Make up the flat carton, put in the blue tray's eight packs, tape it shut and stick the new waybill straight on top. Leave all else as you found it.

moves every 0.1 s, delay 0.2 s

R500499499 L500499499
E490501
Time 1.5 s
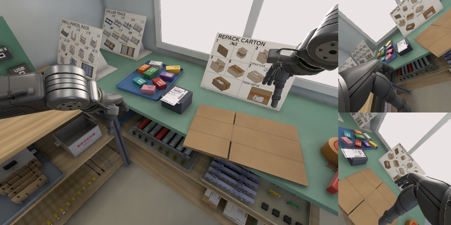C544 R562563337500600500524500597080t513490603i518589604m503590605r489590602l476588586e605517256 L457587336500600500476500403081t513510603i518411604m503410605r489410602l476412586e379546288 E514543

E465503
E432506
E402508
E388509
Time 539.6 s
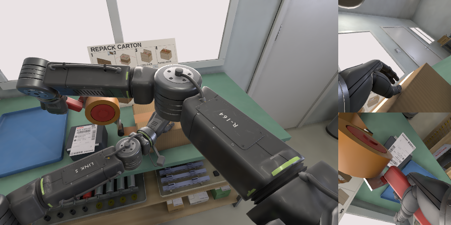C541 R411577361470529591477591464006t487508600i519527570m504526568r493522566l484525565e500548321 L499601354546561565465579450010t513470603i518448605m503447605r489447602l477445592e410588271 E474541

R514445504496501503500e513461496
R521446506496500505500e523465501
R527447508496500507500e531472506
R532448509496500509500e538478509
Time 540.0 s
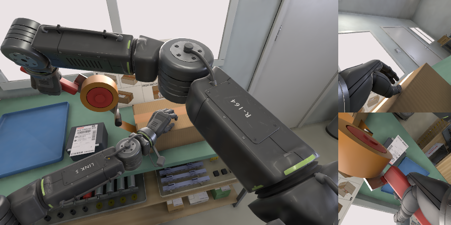C541 R414560362470531590474588461006t487508600i519527570m504526568r493522566l484525565e502535321 L499601355546561565465579450010t513470603i518448605m503447605r489447602l477445592e410589271 E474541

R533451510496500510500e538482509
R525464508
hold
Lt493534500
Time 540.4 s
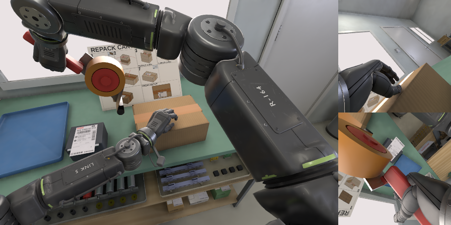C541 R423544364466531589464583457006t487508600i519527570m504526568r493522566l484525565e513527323 L499601355546561565465579450010t513470603i518448605m503447605r489447602l477445592e410589271 E474541

Lt494533500
hold
hold
R502500500499501500500 L503504502500502500500t493533501
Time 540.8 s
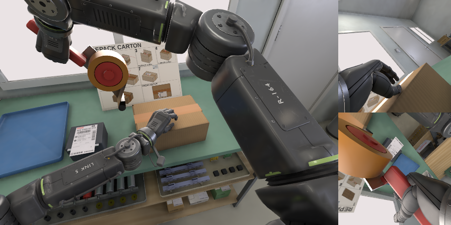C541 R425541365466531589463582457006t487508600i519527570m504526568r493522566l484525565e517525324 L499601355546561565465579450010t514470603i518448605m503447605r489447602l477445592e410589271 E474541

R504501499498502501500 L507500503500504500500
R513504499495506504500 L509494503500506500500
R524508498491510508500 L510489503500506501500
R539513497485516514500 L508482500t497527500
R551517496480521519500 L507476495500503500500t498521500
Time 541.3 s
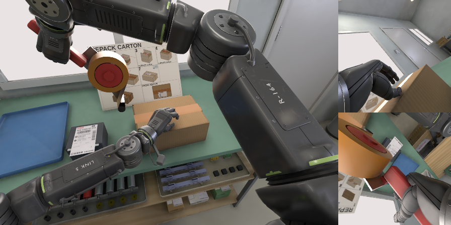C541 R426541364467532589460581456006t487508600i519527570m504526568r493522566l484525565e518525324 L501600355548561563464579451016t511476604i518448605m503447605r489447602l477445592e411587272 E474541

R561519495474526522500 L502472483t500514500
R566521495470529523500e570524511 L498471470500501500500t502503500
R570521496467530522500e572524505 L492476456t504482501
R571522499465530521500e571525499 L487483447499499502500t504477500e467478485
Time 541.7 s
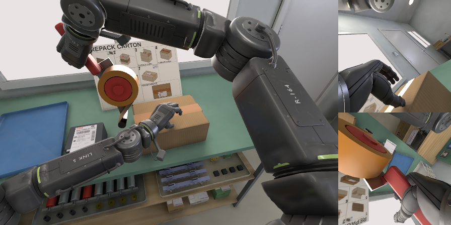C542 R440546363477542588437562454006t487508600i519527570m504526568r493522566l484525565e534529328 L502594353550561561461579452039t508499605i518448605m503447605r489447602l477445592e409581273 E474541

R573521502464531518500e569525494 L477491444497498504500t503480499e462477480
R574521504463531516500e565524489 L466499446496496507500t502489499e460474475
R575523506463532513500e563523484 L450504456493493510500t501495499e456468469
R578526507465532511500t496503499e562522479 L436506466491490512500e454461464
